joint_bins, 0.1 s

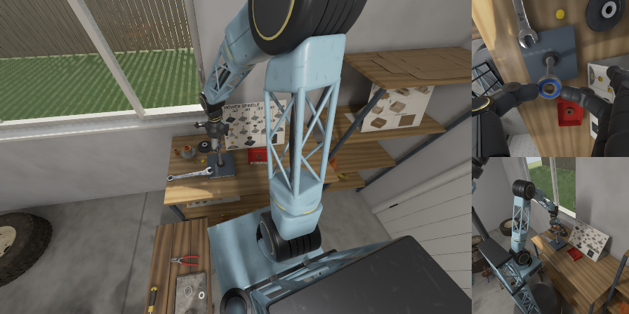R joints 4 18 15 122 -7 40 42, 576 83 210, 0 0 -100, 90 -44 0, 31, tips 0 -29 158, 30 95 176, 0 25 160, -30 97 176. Torso joints 531. Camera 10 179 854, 57 -20 -80, -33 -94 0

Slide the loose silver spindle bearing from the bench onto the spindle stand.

128 129 128 129 127 124 128 26 128 128 128 128 128 128 128 128 128 128 128 128 128
